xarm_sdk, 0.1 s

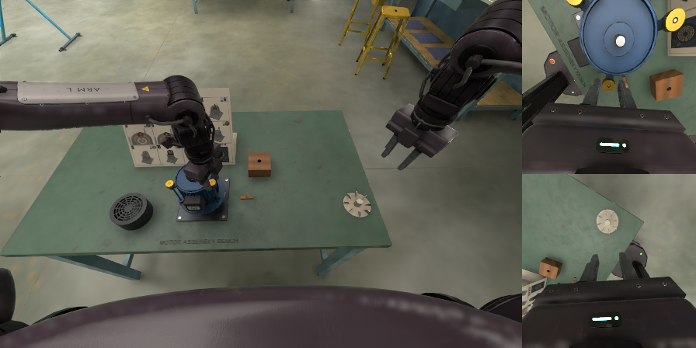R 439 -348 1080, 0 0 -100, -85 -53 0, 38. L 466 134 960, 0 0 -100, 91 -40 0, 33. Base. Camera 128 -4 1481, 57 -2 -82, -3 -100 0
right.set_servo_cartesian([439.1, -347.9, 1080.5, 179.8, 0.0, -58.3])
right.set_gripper_position(290)
left.set_servo_cartesian([465.6, 133.9, 959.6, 179.8, 0.1, 66.2])
left.set_gripper_position(253)
base.move(0.0, 0.0, 0.0)

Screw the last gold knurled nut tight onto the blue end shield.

right.set_servo_cartesian([439.0, -347.8, 1080.4, 179.8, -0.1, -58.3])
left.set_servo_cartesian([465.0, 133.6, 959.8, 179.8, 0.3, 93.2])
base.move(-0.1, 0.1, 0.0)
